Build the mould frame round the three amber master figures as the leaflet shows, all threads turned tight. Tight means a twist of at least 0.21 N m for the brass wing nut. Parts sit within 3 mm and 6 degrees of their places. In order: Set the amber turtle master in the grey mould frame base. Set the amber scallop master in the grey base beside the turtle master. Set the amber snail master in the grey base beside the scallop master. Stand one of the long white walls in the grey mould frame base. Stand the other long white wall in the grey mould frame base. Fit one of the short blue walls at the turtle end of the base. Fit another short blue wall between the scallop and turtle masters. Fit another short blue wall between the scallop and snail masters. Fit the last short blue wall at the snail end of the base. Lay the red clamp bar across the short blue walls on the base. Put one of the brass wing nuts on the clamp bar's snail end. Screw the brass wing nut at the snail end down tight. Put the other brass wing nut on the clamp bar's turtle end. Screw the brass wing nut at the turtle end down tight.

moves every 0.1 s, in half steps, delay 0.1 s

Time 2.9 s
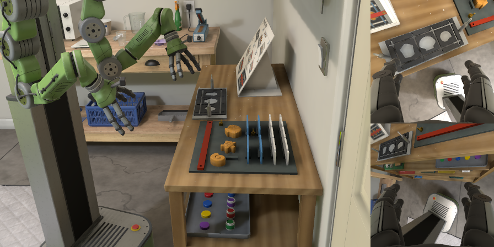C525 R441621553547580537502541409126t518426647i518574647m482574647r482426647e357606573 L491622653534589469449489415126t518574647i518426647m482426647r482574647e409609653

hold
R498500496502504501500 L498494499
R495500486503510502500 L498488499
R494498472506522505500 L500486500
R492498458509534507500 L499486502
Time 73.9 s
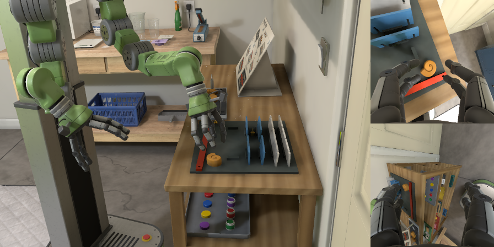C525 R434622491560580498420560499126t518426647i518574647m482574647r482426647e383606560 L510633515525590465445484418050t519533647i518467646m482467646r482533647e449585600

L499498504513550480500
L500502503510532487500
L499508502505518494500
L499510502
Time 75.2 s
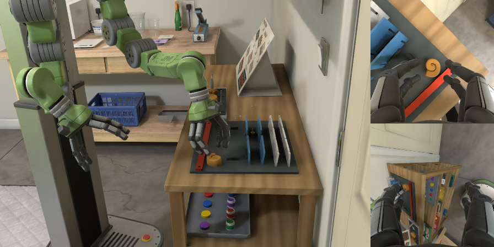C525 R433621491560580498420560499126t518426647i518574647m482574647r482426647e383606560 L509639515517596476419500442050t519533647i518467646m482467646r482533647e454580593

L501518496532498525500
L500516500519500515500e536456450
Re501500498 L499514502e513496483
L496510505
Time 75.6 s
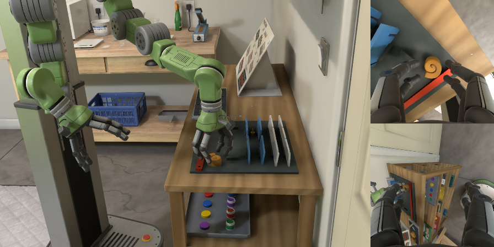C525 R434622491560580498420560499126t518426647i518574647m482574647r482426647e383607560 L510644515500600500419500441050t519533647i518467646m482467646r482533647e465566577

L499502504
L499504504
L500500500
hold
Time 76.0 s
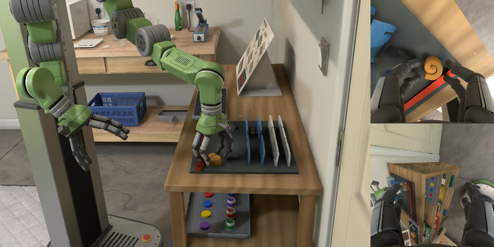C525 R433621491560580498420560499126t518426647i518574647m482574647r482426647e383606560 L510646515500600500419500441050t519533647i518467646m482467646r482533647e466567577

hold
Lt500498500i500501500m500501500r500499500
Lt500495500i500504500m500505500r500495500
hold
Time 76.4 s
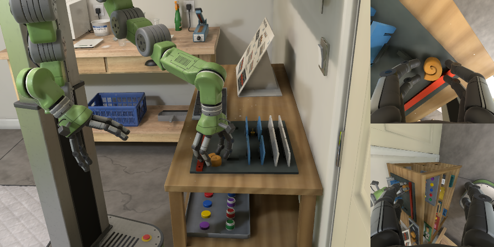C525 R434622491560580498420560499126t518426647i518574647m482574647r482426647e383606560 L510646515500600500419500441049t519532647i518468646m482467646r482533646e466567577

Lt500495500i500504500
Lt500495500i500504500m500505500r500495500
Lt500495500i500504500r500495500
Lt500495500i500504500m500504500
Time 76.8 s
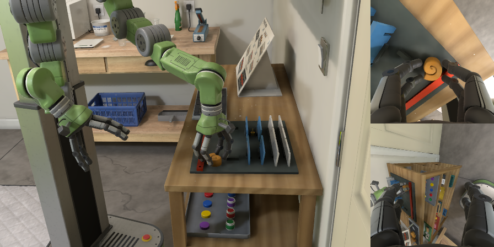C525 R433622491560580498420560499126t518426647i518574647m482574647r482426647e383606560 L510646515500600500419500441037t519526647i518473646m482473646r482528646e466567577

Lt500495500i500504500m500504500r500496500
Lt500495499i500504500m500504500r500496500
Lt500500499i500504500m500505500r500496500
Lt500501500i500504500m500505500r500496500
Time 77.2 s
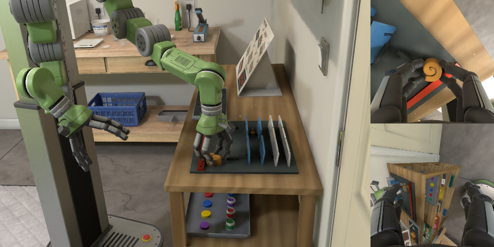C525 R434622491560580498420560499126t518426647i518574647m482574647r482426647e383606560 L510646515500600500419500441028t519520647i518477646m482477646r482524646e466567577

Lt500499500i500501500m500501500r500499500
Lt500491497i500511496m500511496r500489496
Lt500484494i500520492m500520491r500479492
Lt500484494i500522491m500522491r500477491
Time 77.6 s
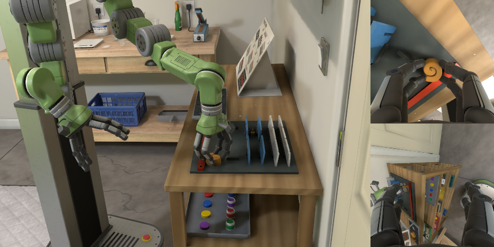C525 R433622491560580498420560499126t518426647i518574647m482574647r482426647e383606560 L510646515500600500419500441024t519519646i518479646m482479646r482522646e466567577

hold
Li500521492m500522491r500477491
Lr500476491
Lt499487495
Li500522492m500523491
L499486502t499486494i500522491
L499470504i500523491m500524490r500475490
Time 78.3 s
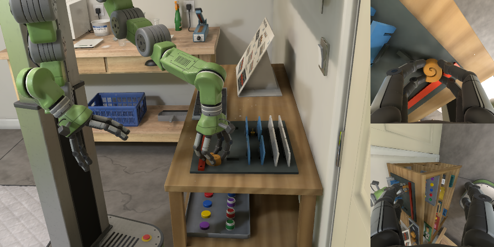C525 R434622491560580498420560499126t518426647i518574647m482574647r482426647e383606560 L510646515500600500419500441021t519517645i518480645m482480645r482522646e466567577

L499446507500496500500t499485494
L500424513498492499500
L498414532497480498500
L499414557494464498500
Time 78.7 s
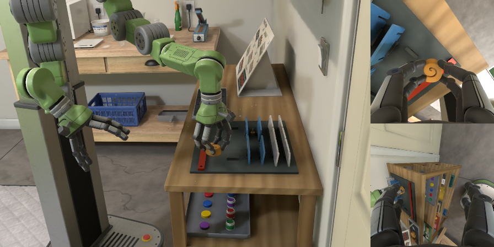C525 R434622491560580498420560499126t518426647i518574647m482574647r482426647e383606560 L510635516501600499421500439021t519517645i518480645m482480645r482522646e464566579

L500426576492448497500
L501444584492438497500
L501462587493432499500
L503472588493430499500
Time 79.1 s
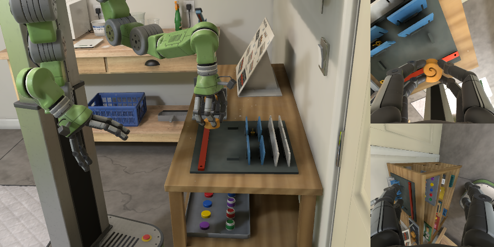C525 R433621491560580498420560499126t518426647i518574647m482574647r482426647e383606560 L510620530505600494448497415021t519517645i518480645m482480645r482522646e458570593

L501480590494428501500
L500484591495428504500
L502490592496428505500
L503492594496428505500
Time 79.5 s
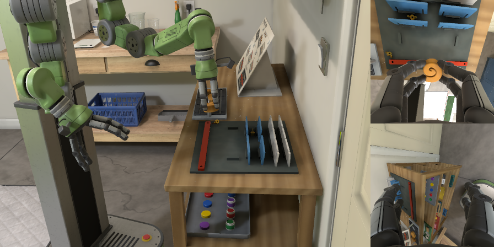C525 R434622491560580498420560499126t518426647i518574647m482574647r482426647e383606560 L511615549509599491498491400021t519517645i518480645m482480645r482522646e453576606

L502496592496428505500
L502500592498430506500
L502502592498430506500
L502502592498428503500
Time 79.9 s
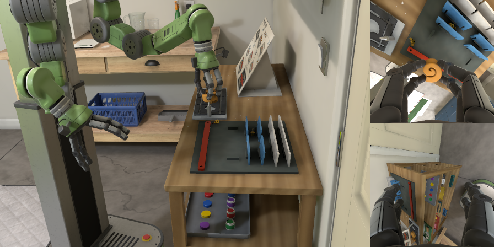C525 R434621491560580498420560499126t518426647i518574647m482574647r482426647e383606560 L511614569509599492549489414021t519517645i518480645m482480645r482522646e448579617

L502506592499428504500
L502510592498428506500
L502514592499428507500e482506527
L501518590501430508500e484500523
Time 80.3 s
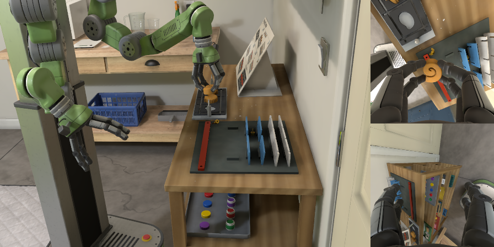C525 R434621491560580498420560499126t518426647i518574647m482574647r482426647e383606560 L512615589510599494587489452021t519517645i518480645m482480645r482522646e443583625

Re499498502 L503526588501430508500e486496522
L501534587501432508500e488504519
L500546581503442510500e493514515
L500558571503454510500
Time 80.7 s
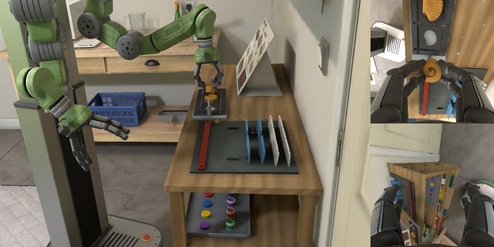C525 R434621491560580498420560499126t518426647i518574647m482574647r482426647e383606560 L513620608505600498600495502021t519517645i518480645m482480645r482522646e440583630

L501562551502468507500
L501562531503482502500
L499550514502492501500
L498534503
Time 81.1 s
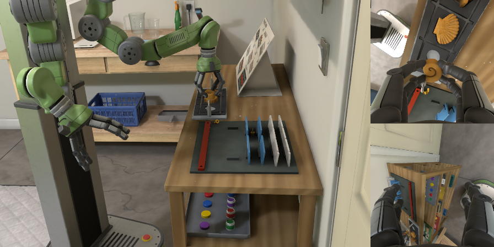C525 R434621491560580498420560499126t518426647i518574647m482574647r482426647e383607560 L513634620500600500596500528021t519517645i518480645m482480645r482522646e439589631

L497520500
L497510500
L497506500
hold
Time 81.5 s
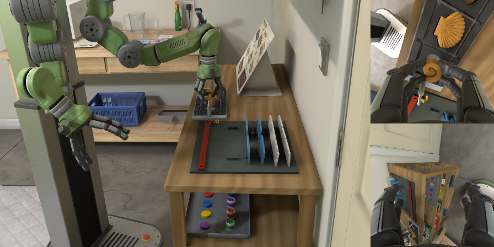C525 R434621491560580498420560499126t518426647i518574647m482574647r482426647e383607560 L513640620499600500596501529021t519517645i518480645m482480645r482522646e439592632

L500500500
hold
L497500500
hold
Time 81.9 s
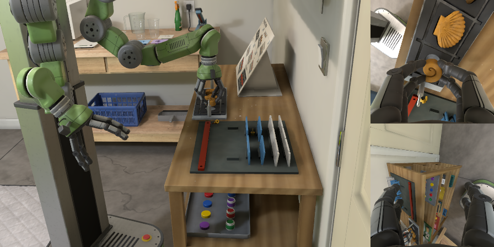C525 R434621491560580498420560499126t518426647i518574647m482574647r482426647e383607560 L513640620499600500596500529021t519517645i518480645m482480645r482522646e439592632

hold
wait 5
L498500499
hold
hold
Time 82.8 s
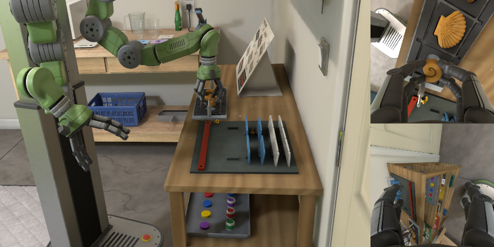C525 R434621491560580498420560499126t518426647i518574647m482574647r482426647e383607560 L513640620499600500596501529021t519517645i518480645m482480645r482522646e438592632

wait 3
Li500523490m500524491r500474489
hold
hold
L498502503501506498500
L498506503501512498500
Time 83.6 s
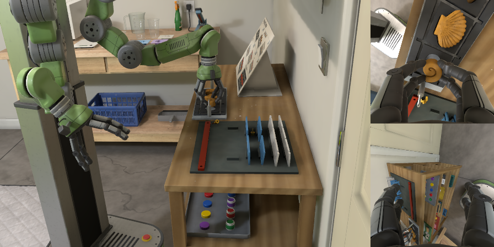C525 R434621491560580498420560499126t518426647i518574647m482574647r482426647e383607560 L513640620499600500596501529021t519517645i518480645m482480646r482522646e438592632

L496510505500520500500
L498514506498526499500
L498516506498520499500
L499514502
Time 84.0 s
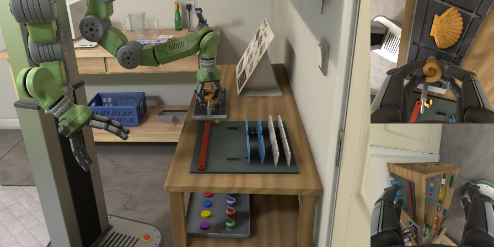C525 R434621491560580498420560499126t518426647i518574647m482574647r482426647e383607560 L513643621500600500599500515021t519517645i518480645m482480646r482522646e437593632

L499510502
hold
L498500499
L498500499
